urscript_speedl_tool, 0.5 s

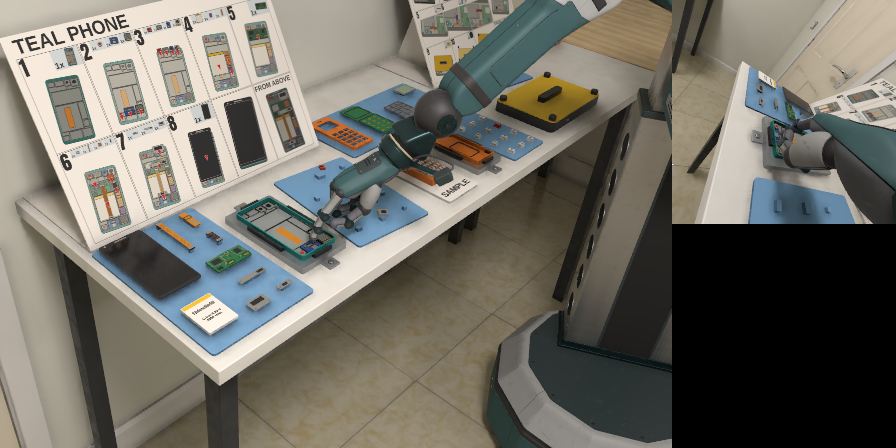R 62 676 938, -12 99 -3, -95 -12 -27, 0, tips 33 78 94, 29 106 123, 5 40 64. Base. Camera 1507, 4 58 81, 100 -7 0

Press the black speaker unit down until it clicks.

speedl(in_tool([-0.022, -0.039, -0.002, 0.00, 0.00, 0.03]), a=5)
rq_move(255)
set_thumb([0.000, 0.000, 0.000])
set_index([0.000, 0.000, 0.000])
set_middle([0.000, 0.000, 0.000])
set_base([0.000, 0.000, 0.000])
